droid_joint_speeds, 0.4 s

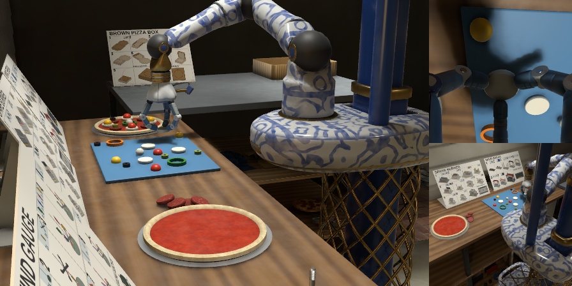R joints -90 -68 -109 107 -73 67 -53, 395 -301 47, -1 0 -100, 46 89 -1, 33, tips 0 -24 133, 22 13 133, -22 13 133. Torso joints 520. Base. Camera 743 1281 459, -30 -91 -27, -95 31 -1

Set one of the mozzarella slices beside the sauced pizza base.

[-0.01, 0.07, 0.07, 0.09, 0.06, 0.02, 0.09, 0.87, 0.000, 0.000, 0.000, 0.000, 0.000, 0.000, 0.000, 0.000, 0.000, 0.000, 0.000, 0.000, 0.000]
